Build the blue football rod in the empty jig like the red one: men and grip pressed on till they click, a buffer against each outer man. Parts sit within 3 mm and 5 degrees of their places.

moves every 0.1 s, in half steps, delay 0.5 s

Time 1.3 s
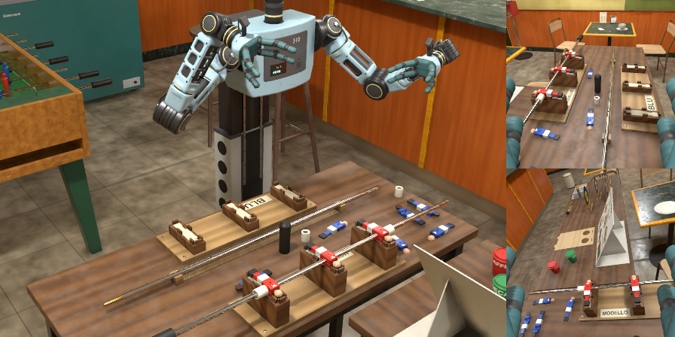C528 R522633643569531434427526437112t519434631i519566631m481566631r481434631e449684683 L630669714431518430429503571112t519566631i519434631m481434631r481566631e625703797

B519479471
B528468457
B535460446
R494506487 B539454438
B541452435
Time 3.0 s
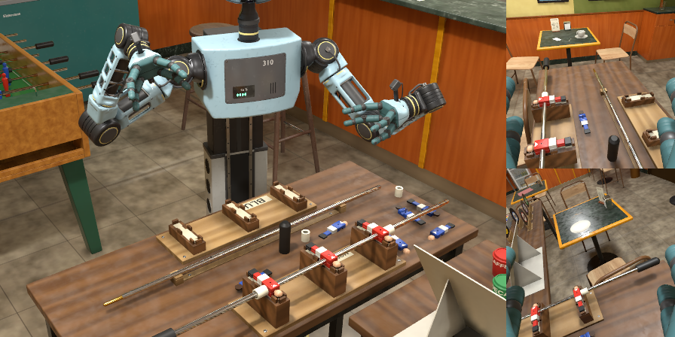C528 R453633602540531414409527467112t519434631i519566631m481566631r481434631e401683667 L579669629410519460460503591112t519566631i519434631m481434631r481566631e606703710

hold
hold
hold
hold
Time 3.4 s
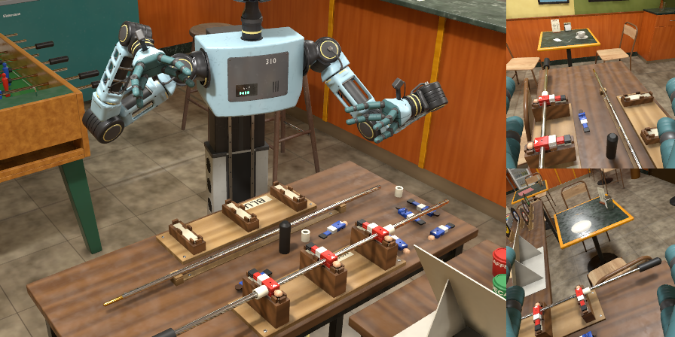C528 R455632604540531414409526467112t519434631i519566631m481566631r481434631e401684667 L581669631410518460459503591112t519566631i519434631m481434631r481566631e606703710

hold
hold
R504506497500504502500t500503500i500497500m500497500r500503500 L498494511505498507500t500497500i500504500m500504500r500496500
R510518490503510504500t500512500i500488500m500488500r500512500 L493490517513494518500t500488500i500512500m500512500r500488500
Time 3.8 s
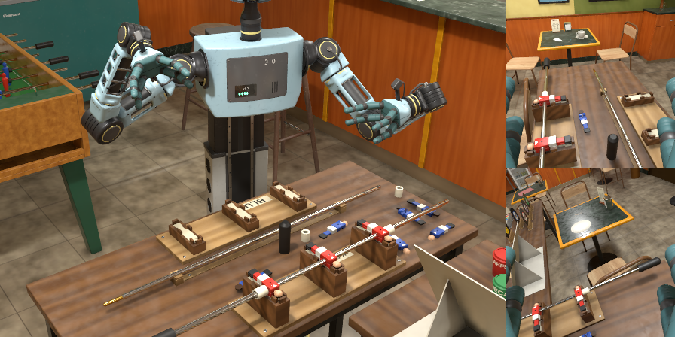C528 R454633604540531414409526467112t519434631i519566631m481566631r481434631e401684667 L580669630410518460459503591112t519566631i519434631m481434631r481566631e606703710

R521546472505520507500t500512500 L488480526527488538500t500488500i500512500m500512500r500488500
R534572453508530509500t500511500i500489500m500489500r500511500 L487472533540484556500t500489500i500511500m500511500r500489500
R555600444512538512500t500511499i500490499m500490499r500510499e481452497 L492464534551484572500t500489500i500511500m500511500r500489500
R569620443514542512500t500511500i500489500m500489500r500511500e501448471 L497460531559486581500t500489500i500511500m500511500r500489500
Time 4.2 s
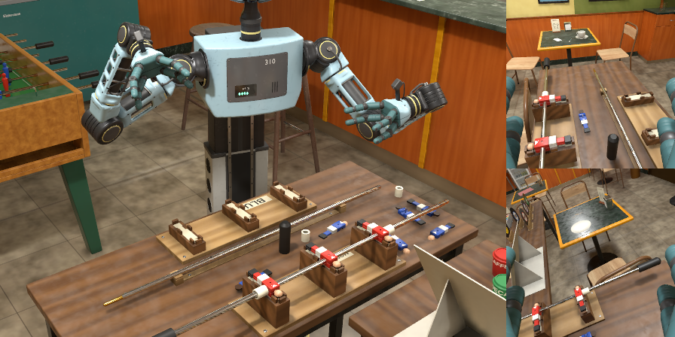C528 R454633603540531414409526467112t519434631i519566631m481566631r481434631e401684667 L580669630410518460459503591112t519566631i519434631m481434631r481566631e606703710

R576636460517544513500t500511500i500489500m500489500r500511500e535480443 L506458525562488587500t500489500i500511500m500511500r500489500
R580644480516546511500t500511500i500488500m500488500r500512500e568514425 L514460520563492591500t500489500i500511500m500511500r500489500
R580648504516546511500t500505500i500491500m500491500r500509500e580522423 L523462516561496593500t500489500i500511500m500511500r500489500
R579650521516546509500t500504500i500496500m500496500r500504500e583514427 L529466515561500595500t500489500i500511500m500511500r500489500
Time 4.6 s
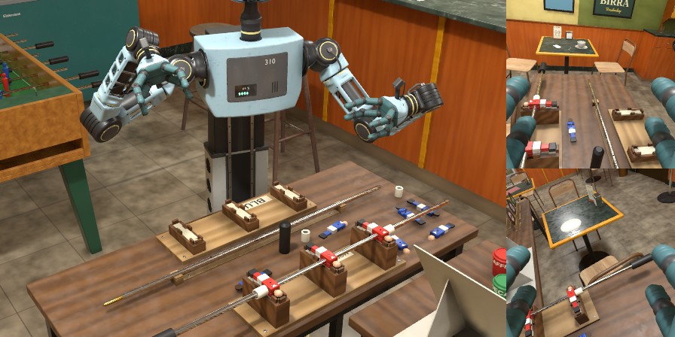C528 R456637600534533412407525474094t519446631i519555632m481555632r481445632e400682667 L579667632410511457456490589094t519555631i519445631m481445631r481555631e604707713

R572654526518544509500t500503500i500497500m500497500r500503500e584508434 L537470514560504597500t500495500i500505500m500505500r500495500
R569656520519544507500t500511499i500485498m500485498r500515498e591506437 L543474513558506597500t500496500i500505500m500505500r500495500
R566660509521544506500t500504499i500493499m500493499r500507499e599498438 L549478512556510600500t500497499i500505499m500505499r500495499
R568660496521544504500t500498500i500501500m500501500r500499500e606498443 L554486509554512600500t500489497i500517496m500517496r500483496
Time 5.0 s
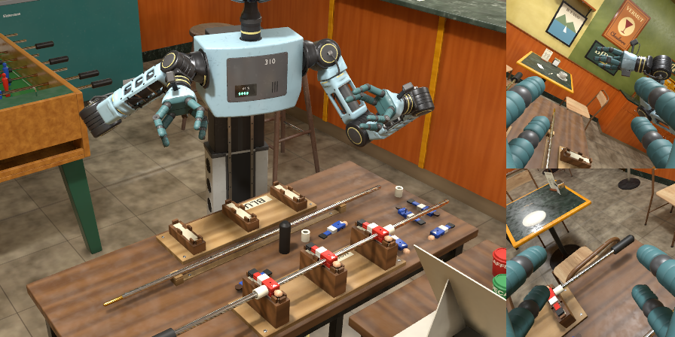C528 R467659591507544410402519501065t519460631i519542631m481542631r481458631e403678661 L579659637416485448466440572065t519540631i519458631m481458631r481542631e599714720

R569660486521542502500e613492448 L558492508551516603500t500496499i500506499m500506499r500494499
R568658482520540500500e618492457 L560498508549516603500t500503501i500498501m500498501r500502501
R566660482520540499500e624490464 L562506507545518604500
R562660483520540497500t500499500e630492475 L565512509543520604500t500504501m500495501r500505501e484510547
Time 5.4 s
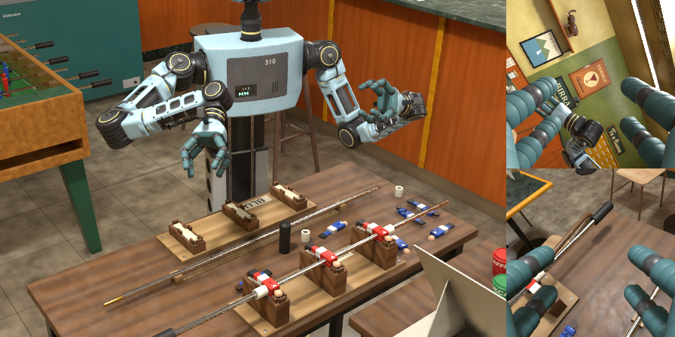C528 R478684594483552416405513528051t519467631i519534631m481534631r481466631e416680650 L585653638430463439507412546048t519531631i519467632m481467632r481533632e593719726

R558656484519538495500e633494485 L566520509539520607500i500498500m500498500r500502500e488508549
R552650485517536493500e634496499 L568526508537520607500e495502554
R543632488515530493500e619506509 L568536508533520608500e503496560
R531610492511524492500 L567542511529520609500
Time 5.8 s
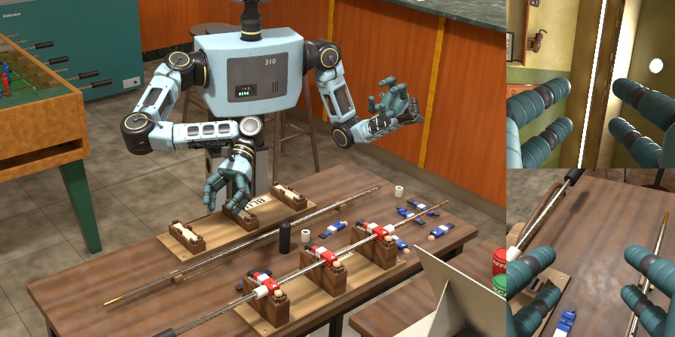C528 R489710592463560429414507551053t519465631i519534631m481534631r481466631e434679641 L594651639451448430558421518034t519525630i519476630m481476630r481524630e589722733

R520578497509516492500 L565550511526518611500
R510554500507510493500 L563556511524516612500
R505532503 L559564512520514612500
L557570514517514611500
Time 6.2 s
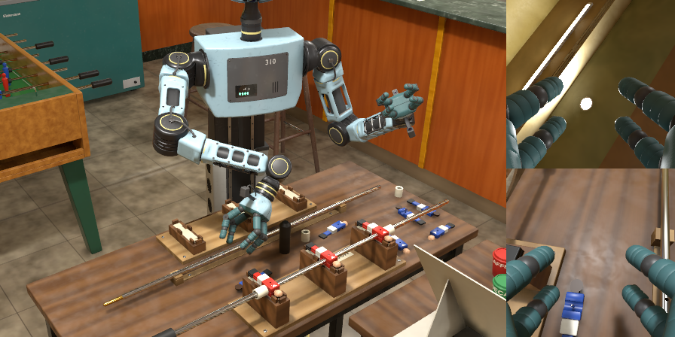C528 R498735589449566445428502569054t519465631i519535631m481535631r481465631e455678638 L606654640475444421594465496042t519529631i519471631m481471631r481529631e587723742

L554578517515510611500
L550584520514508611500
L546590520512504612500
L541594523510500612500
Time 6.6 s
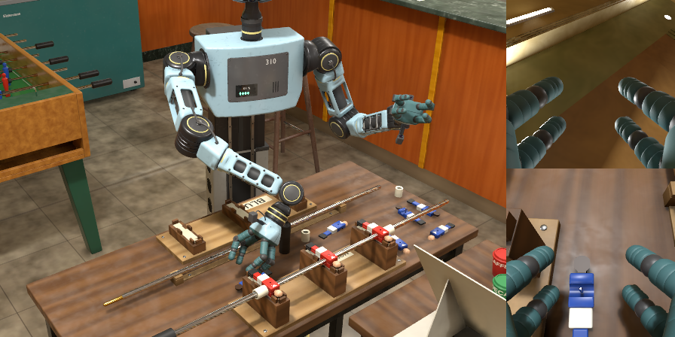C528 R503750587444569454436500577054t519465631i519535631m481535631r481465631e468681641 L617662641500449414595526484042t519529631i519471631m481471631r481529631e590721753

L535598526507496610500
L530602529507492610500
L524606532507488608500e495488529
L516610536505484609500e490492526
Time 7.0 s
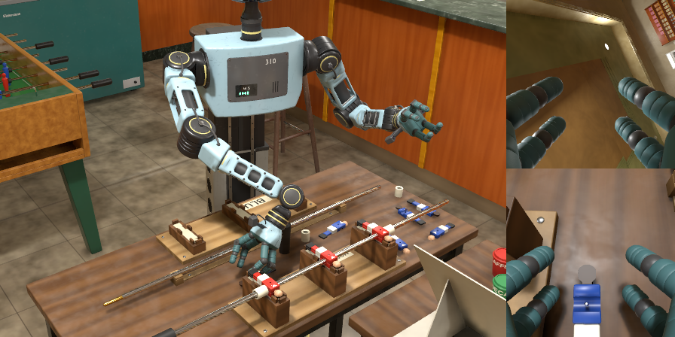C528 R503752588445571455437500578054t519465631i519535631m481535631r481465631e469682642 L627674643521464409561577483042t519529631i519471631m481471631r481529631e595715764

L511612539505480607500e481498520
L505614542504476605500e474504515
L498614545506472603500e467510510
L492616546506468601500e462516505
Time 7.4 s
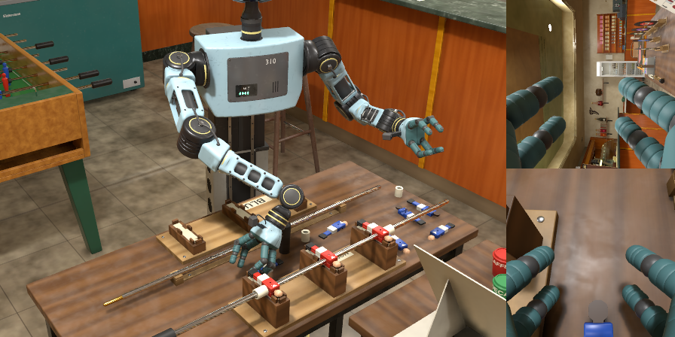C528 R503752588445571455437500578054t519465631i519535631m481535631r481465631e469682642 L634690647537487408504599487042t519529631i519471631m481471631r481529631e595712771

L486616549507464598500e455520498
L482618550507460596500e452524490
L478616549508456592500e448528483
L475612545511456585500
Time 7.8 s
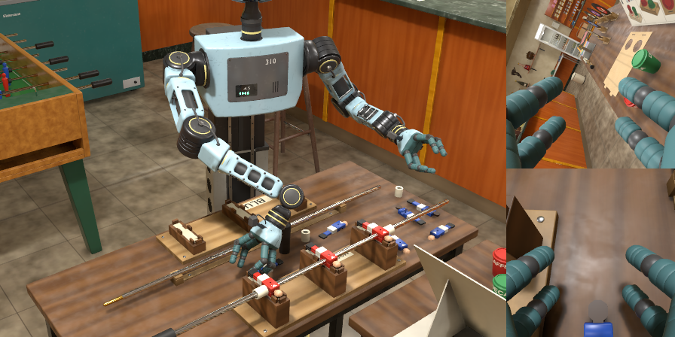C528 R503752588445571455437500578054t519465631i519535631m481535631r481465631e469682642 L637709653546514412449585487042t519529631i519471631m481471631r481529631e593711775

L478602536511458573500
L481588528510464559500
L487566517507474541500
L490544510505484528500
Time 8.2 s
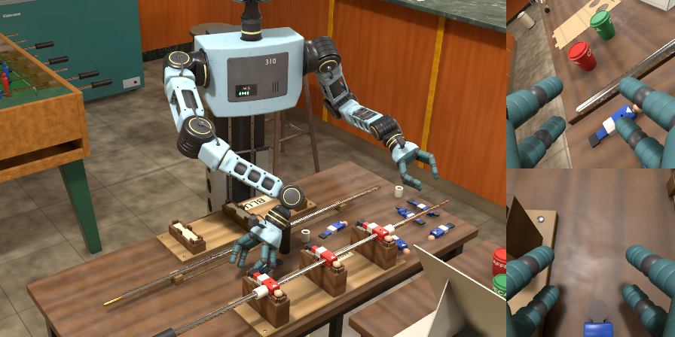C528 R503752588445571455437500578054t519465631i519535631m481535631r481465631e469682642 L637726659546539420418552478042t519529631i519471631m481471631r481529631e585714775

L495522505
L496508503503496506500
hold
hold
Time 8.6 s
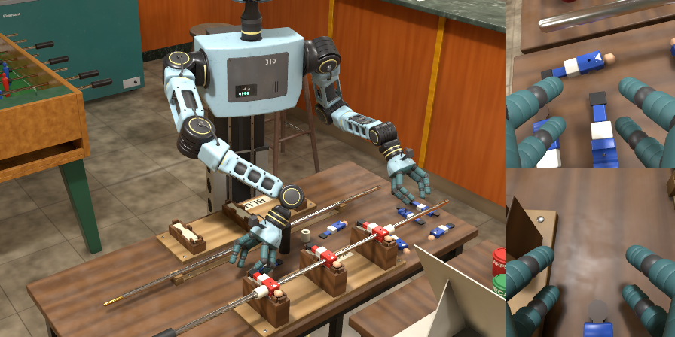C528 R503752588445571455437500578054t519465631i519535631m481535631r481465631e469682642 L633746667539564434411510456042t519529631i519471631m481471631r481529631e578718771

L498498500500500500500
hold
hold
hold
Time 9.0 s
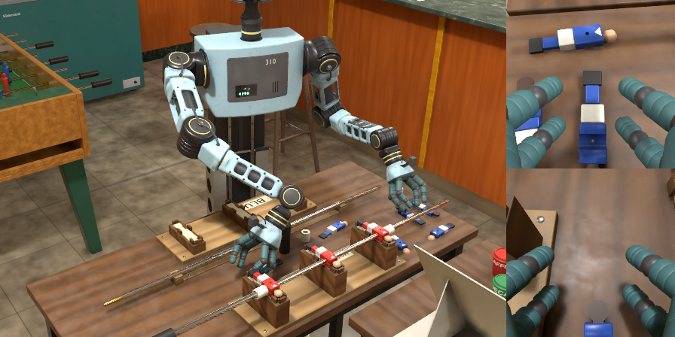C528 R503752588445571455437500578054t519465631i519535631m481535631r481465631e469682642 L632752668536570439413500450042t519529631i519471631m481471631r481529631e576720769

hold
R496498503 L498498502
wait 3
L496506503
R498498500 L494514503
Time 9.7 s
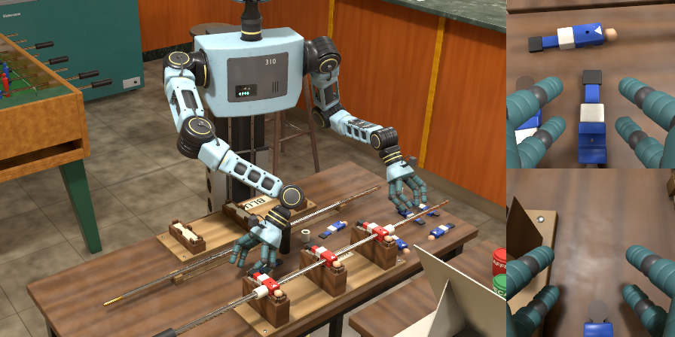C528 R503752588445571455437500578054t519465631i519535631m481535631r481465631e469682642 L632752668536571439414500450042t519529631i519471631m481471631r481529631e576720769

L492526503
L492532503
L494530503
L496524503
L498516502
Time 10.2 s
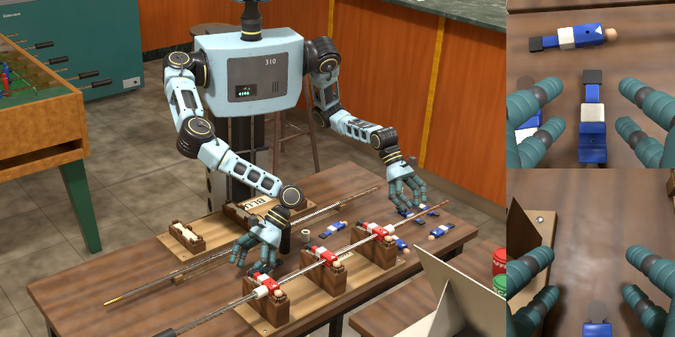C528 R503752588445571455437500578054t519465631i519535631m481535631r481465631e469682641 L632752668536571439414500450042t519529631i519471631m481471631r481529631e576720769

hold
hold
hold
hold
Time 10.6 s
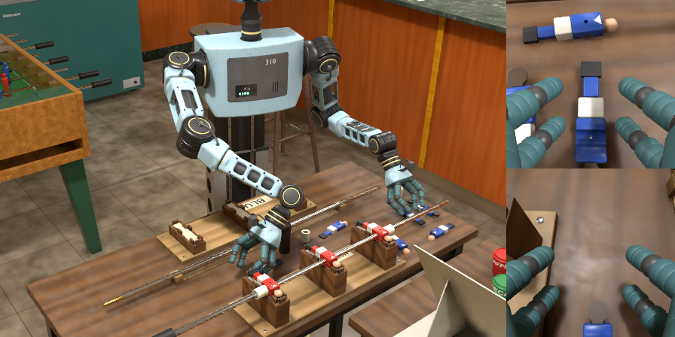C528 R503752588445571455437500578054t519465631i519535631m481535631r481465631e469682641 L631757668536571439414500450042t519529631i519471631m481471631r481529631e574720769

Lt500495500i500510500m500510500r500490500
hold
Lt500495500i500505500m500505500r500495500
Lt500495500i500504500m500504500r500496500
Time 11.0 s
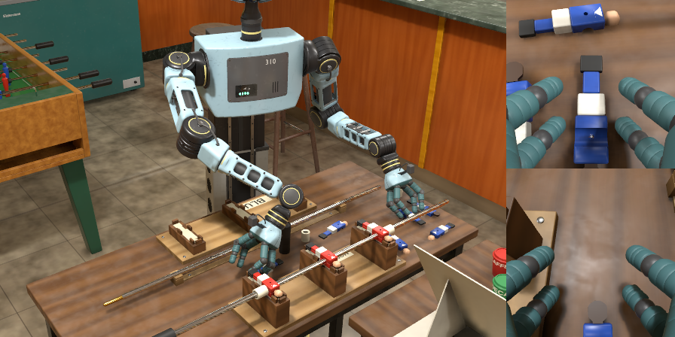C528 R503752588445571455437500578054t519465631i519535631m481535631r481465631e469682641 L631759668536571439414500450042t519529631i519471631m481471631r481529631e574720769

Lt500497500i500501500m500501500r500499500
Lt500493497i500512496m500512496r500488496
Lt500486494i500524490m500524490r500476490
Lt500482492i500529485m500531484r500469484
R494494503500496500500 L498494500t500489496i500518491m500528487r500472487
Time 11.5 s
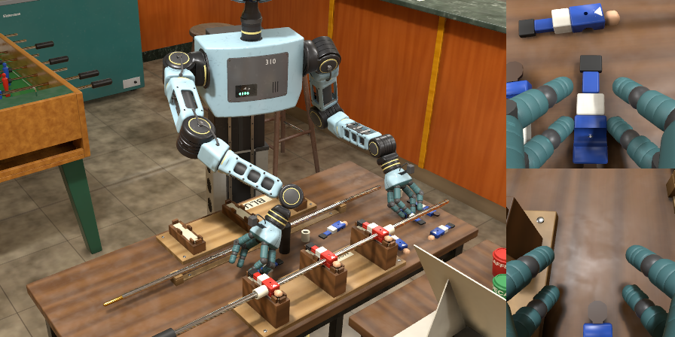C528 R503752588445571455437500578054t519465631i519535631m481535631r481465631e469682641 L631759668536571439414500450030t519524631i519479631m481479631r481522631e574720769

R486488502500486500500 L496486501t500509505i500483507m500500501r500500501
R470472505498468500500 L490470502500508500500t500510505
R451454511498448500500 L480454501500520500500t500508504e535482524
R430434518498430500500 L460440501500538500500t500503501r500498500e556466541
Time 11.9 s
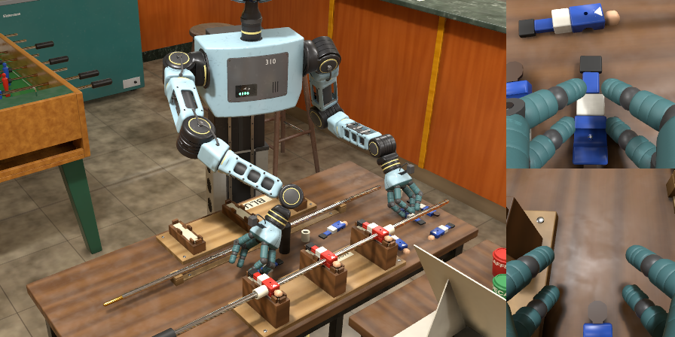C528 R503752588445571455437500578054t519465631i519535631m481535631r481465631e469682641 L631759668536571439414500450002t519512627i519494626m481481631r481519631e574720769

R414420529500420502500 L435434501498556500500e574452554
R405412539500414502500 L411436501498572500500m500503499r500497499e583440556
R403408548500412502500 L392442499500584500500e588436548
R403410552500410500500 L378450497500590500500m500504499r500496499e589436531
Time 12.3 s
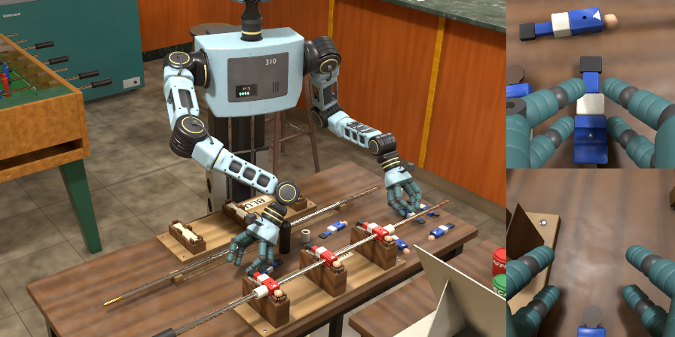C528 R501750588450571450429500571054t519465631i519535631m481535631r481465631e464681640 L631757668534571438413500451016t519518631i519486630m481479632r481521632e574720769

R406410555502410500500 L371458496500592500500
R410416552500410500500 L367466497500592502500m500504499
R415420549500412500500 L365470495498592502500r500496499
R427432547498418498500 L363472496498592502500m500505499
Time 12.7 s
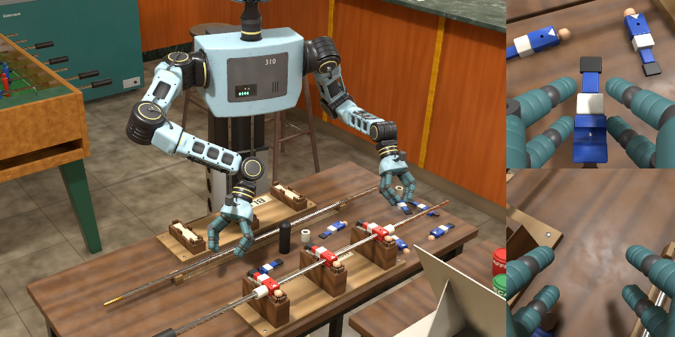C528 R489737591476570433406500534054t519464631i519535631m481535631r481465631e437670638 L620747668515571431402500479022t519519631i519481631m481479632r481521632e583714777

R442446551498430498500 L363474494498592502500r500495499
R460464548495446497500 L363476494500592502500
R476480539495466497500 L365480493500592502500m500505498r500495498
R488492526498480498500 L363482494500592500500r500494498
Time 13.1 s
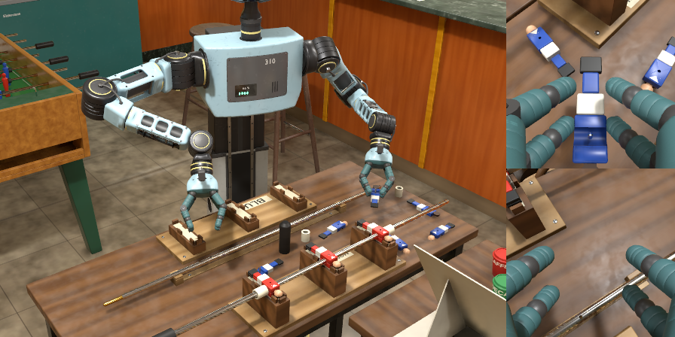C528 R476725598506571430400500492055t519464631i519535631m481535631r481465631e404660656 L602741667485571431402501522022t519519631i519481631m481479632r481521632e597705780

L362486492500592500500m500506498e511540366
L360488490500592500500e487552354
L358490490500592502500
L356490491498594502500r500494498
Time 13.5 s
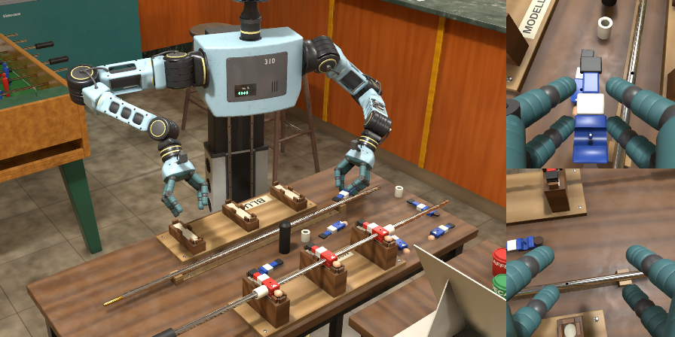C528 R466716606533571437412500453055t519464631i519535631m481535631r481465631e387661684 L579737666454571447425500566022t519519631i519481631m481480632r481520632e609701772

R501498504 L356492491498594500500
R501498504 L356496491498592500500m500507498r500493498
L358500488498592500500
L360506490498590500500
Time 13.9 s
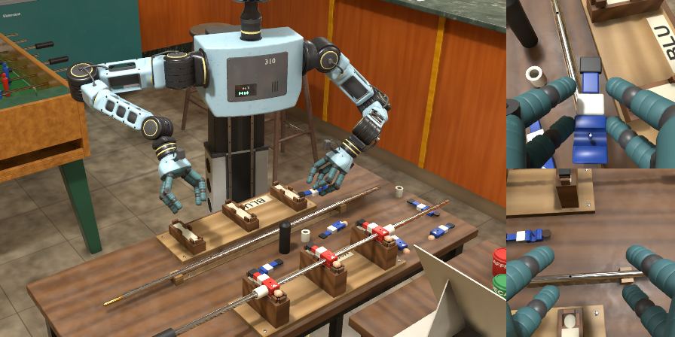C528 R465715609539570440416500445055t519464631i519535631m481535631r481465631e386661690 L554735665433571479471500596022t519519631i519481631m481480631r481520631e612706752

L364514489498590500500
L377522491498584498500m500508498
L393530490498576498500e383452389
L420532494498558498500r500492498e405452413
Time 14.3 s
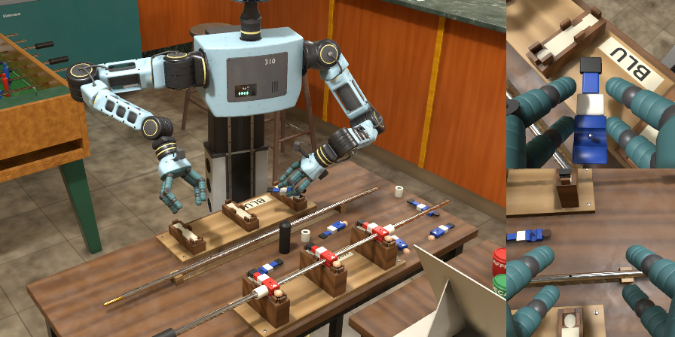C528 R465715610539570440416500446055t519464631i519535631m481535631r481465631e386661690 L531734664430570515521500598022t519519631i519481631m481480631r481520631e603713727

L448528495498540500500m500508498e433460443
L473520499498522500500
L490510500498510500500
Lm500509498
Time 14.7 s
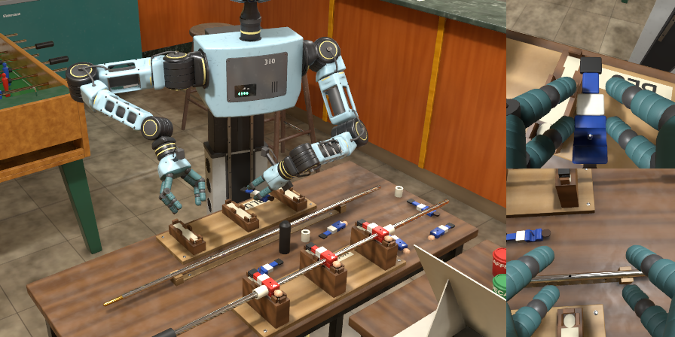C528 R465715609539570440416500446055t519464631i519535631m481535631r481465631e386661690 L510737663446570546565500576022t519519631i519481631m481480631r481520631e585711702

hold
Lr500491498
Lm500509497
hold
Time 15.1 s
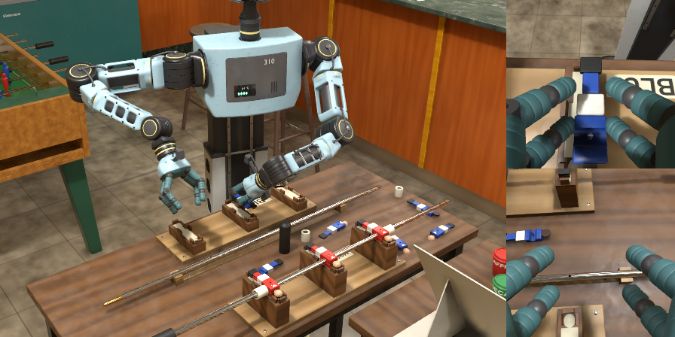C528 R465715609539570440416500446055t519464631i519535631m481535631r481465631e386661690 L502741662458570557581500559022t519519631i519481631m481480631r481520631e572704691

Lr500491497
hold
Lm500509497r500490497
R503498504
L503500504r500490497
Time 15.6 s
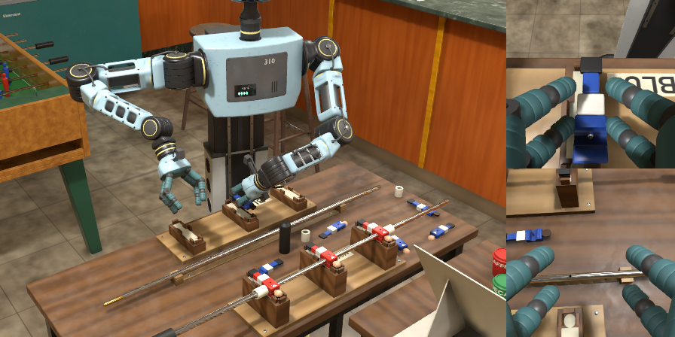C528 R465715610539570440416500445055t519464631i519535631m481535631r481465631e386661690 L501742662458571557581500559022t519519631i519481631m481480632r481520631e571704691

R505498503
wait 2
Lm500510496r500489496
R501500504
L500500500
L493504495503500504500
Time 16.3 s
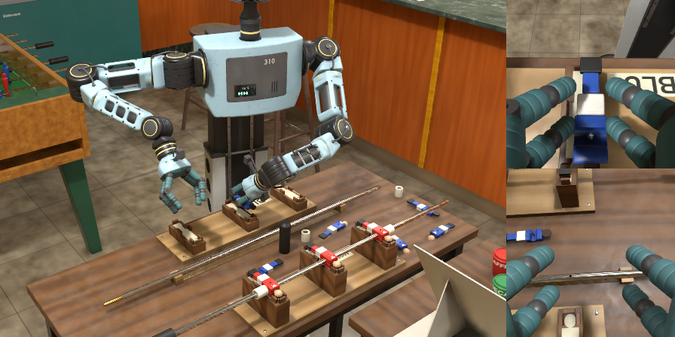C528 R465715610539570440416500445055t519464631i519535631m481535631r481465631e386661690 L501742662458571557581500559022t519519631i519481631m481480631r481520631e572704691

L486508490507500505500
L486510490507500505500m500511497
L491512494
L496514499
L500520502
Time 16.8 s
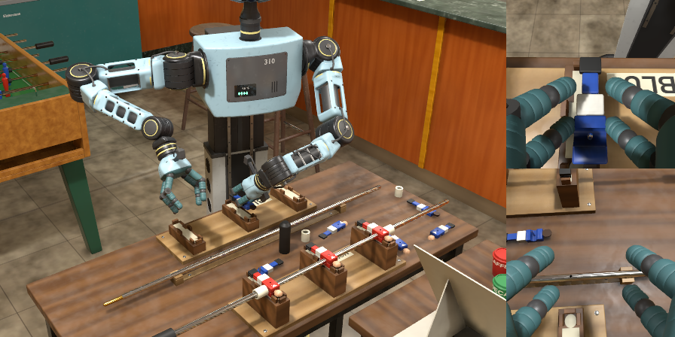C528 R465715610539570440416500445055t519464631i519535631m481535631r481465631e386661690 L501742662458571557581500559022t519519631i519481631m481480631r481519631e572704691

L503522504m500512497
L503520504
L501514504r500489496
Lm500512496
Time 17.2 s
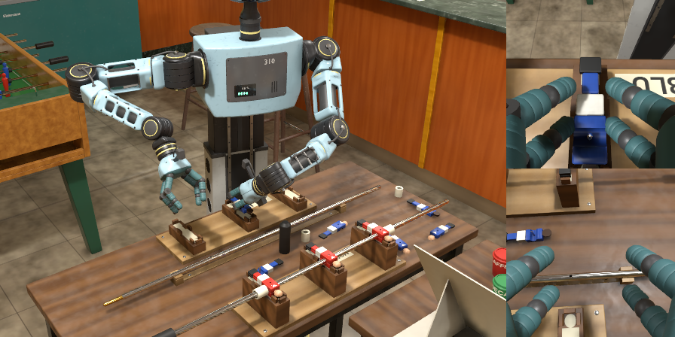C528 R465716610539570440416500445055t519464631i519535631m481535631r481465631e386661690 L499744660457568560581500559022t519519631i519481631m481480631r481519631e568703689

L500502502
hold
Lm500513496
hold
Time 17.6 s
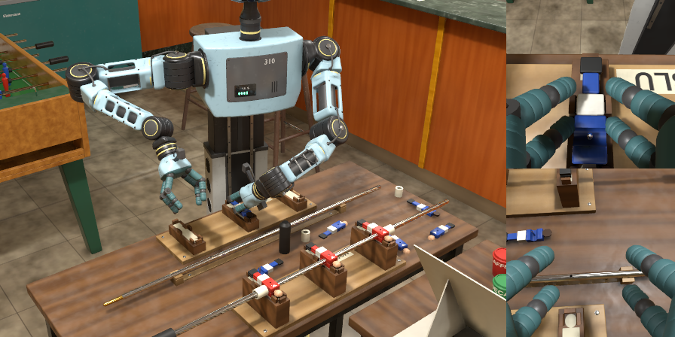C528 R465715610539570440416500445055t519464631i519535631m481535631r481465631e386661690 L499747660457568560581500559022t519519631i519481631m481480631r481520631e567703690

Lt500509500i500491500m500503497r500498498
Lm500501497r500500498
Lm500500497r500501498
Lm500499499r500502499
Lm500498500r500502500
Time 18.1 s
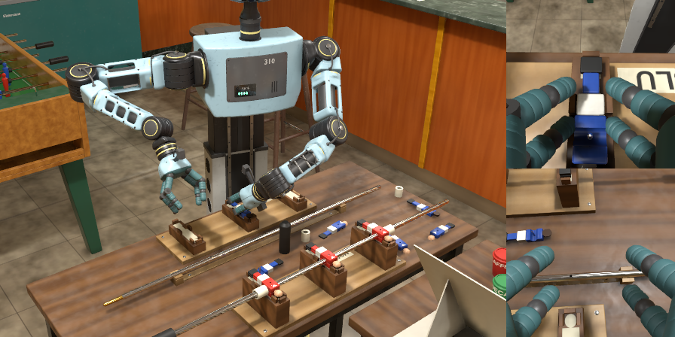C528 R465715610539570440416500445055t519464631i519535631m481535631r481465631e386661690 L499748660457568560581500559022t519519631i519481631m481480631r481520631e567703690

Lm500497500r500503500
Lm500494501r500505501
Lm500494502
Lr500504501
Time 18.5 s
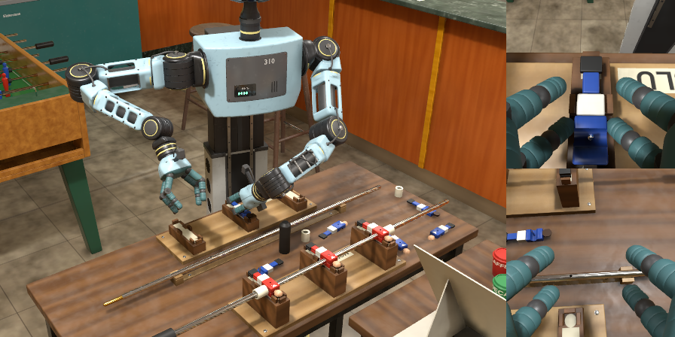C528 R465715610539570440416500445055t519464631i519535631m481535631r481465631e386661690 L499748660457568560581500559038t519528631i519473631m481479629r481522630e567703690

Lr500502501
hold
hold
L501490504
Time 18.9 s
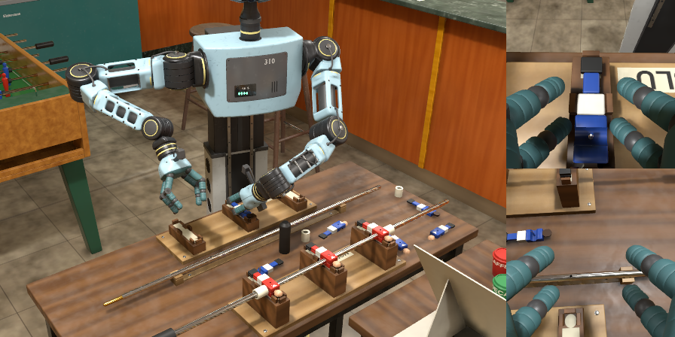C528 R465715610539570440416500445055t519464631i519535631m481535631r481465631e386661690 L499748660457568560581500559040t519528631i519472631m481475630r481525630e567703690

L503478504
L507456503500494500500
L517438503500486500500
L541426503500468500500
L568422504500450500500
L598428505500432500500
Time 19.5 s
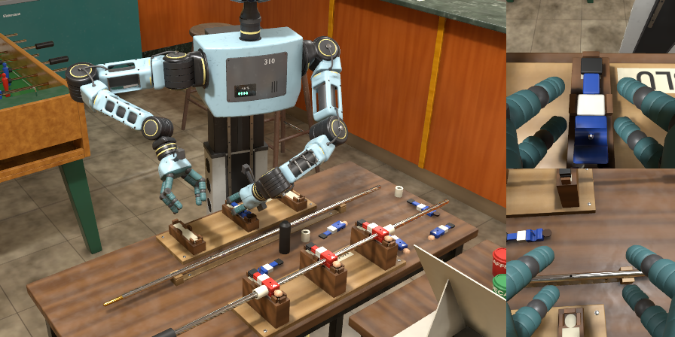C528 R465715610539570440416500445055t519464631i519535631m481535631r481465631e386661690 L499747660457568560581500559040t519528631i519472631m481472631r481528631e567703690

L619436507500422502500
L629446508502418500500
L627456508502420500500
R500498502 L605468508502436500500
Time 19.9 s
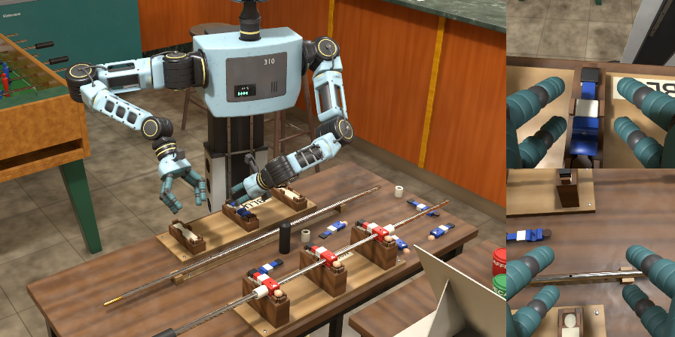C528 R465716610539570440416500445055t519464631i519535631m481535631r481465631e386661690 L502738660451568555575500566040t519528631i519472631m481472631r481528631e572704691

L578478507502452500500
L547488504500472500500
hold
hold
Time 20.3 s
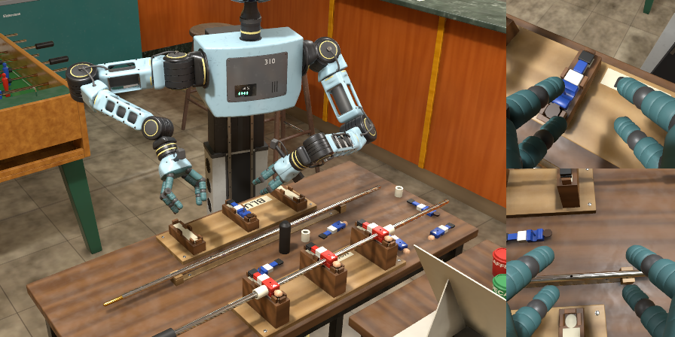C528 R465715610539570440416500445055t519464631i519535631m481535631r481465631e386661690 L520728660433568529541501591040t519528631i519472631m481472631r481528631e592709705

hold
hold
B500500501
B496500510
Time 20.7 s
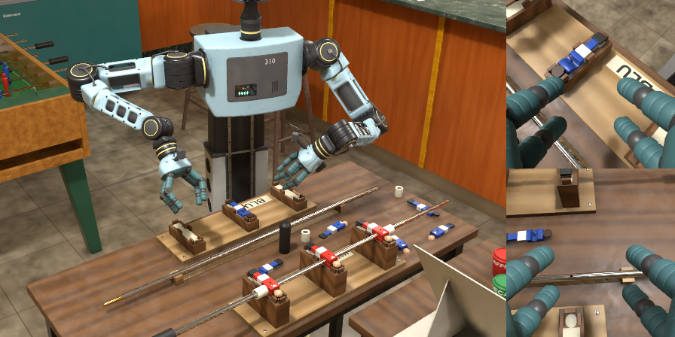C528 R465715610539570440416500445055t519464631i519535631m481535631r481465631e386661690 L532724660428568511516501599040t519528631i519472631m481472631r481528631e604709718

B489499526
B481497544
L499496508500500500500 B475496558
B472495565
B472495565
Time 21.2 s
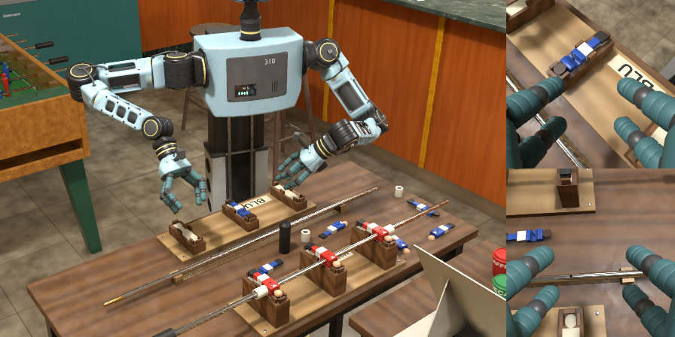C528 R465715610539570440416500445055t519464631i519535631m481535631r481465631e386661690 L532724660428568510515501599040t519528631i519472631m481472631r481528631e605709720

B476496559
B481497547
B488498530
B495499512
